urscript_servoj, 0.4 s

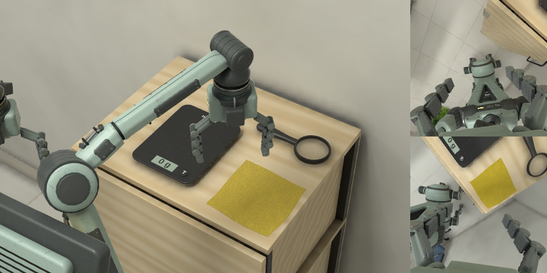R joints 159 -17 105 83 26 105 117, 343 -425 186, 0 0 -100, -6 -100 0, 112. L joints 155 13 -112 78 -29 103 -121, 407 -3 165, 0 0 -100, 0 -100 0, 116. Torso joints 268. Camera -560 -248 1112, 72 -10 -69, -17 -98 -4
servoj([2.7710, -0.2909, 1.8399, 1.4553, 0.4509, 1.8389, 2.0455]) # right
rq_move(8) # right
servoj([2.7057, 0.2208, -1.9498, 1.3536, -0.4979, 1.7892, -2.1098]) # left
rq_move(0) # left
set_torso([0.268])

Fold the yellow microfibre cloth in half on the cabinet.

servoj([2.5828, -0.2920, 1.8059, 1.5192, 0.6186, 1.7305, 2.4346]) # right
rq_move(148) # right
servoj([2.7053, 0.2196, -1.9498, 1.3500, -0.4975, 1.7920, -2.1105]) # left
set_torso([0.267])
